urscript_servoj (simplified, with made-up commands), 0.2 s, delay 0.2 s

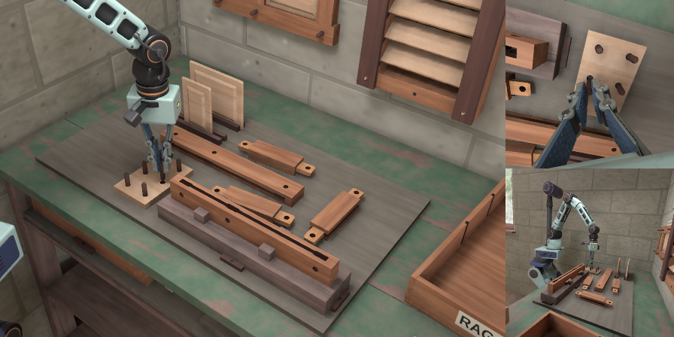R joints 30 25 -1 112 0 42 -43, 414 -231 83, 1 -1 -100, -21 98 -1, 9. Torso joints 312. Base. Camera -476 -742 878, 74 25 -62, 33 -94 2
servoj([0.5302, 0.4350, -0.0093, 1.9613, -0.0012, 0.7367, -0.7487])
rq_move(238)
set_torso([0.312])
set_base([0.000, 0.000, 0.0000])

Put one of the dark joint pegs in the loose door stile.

servoj([0.4509, 0.4773, 0.0034, 1.7410, -0.0113, 0.9349, -0.6617])
rq_move(255)
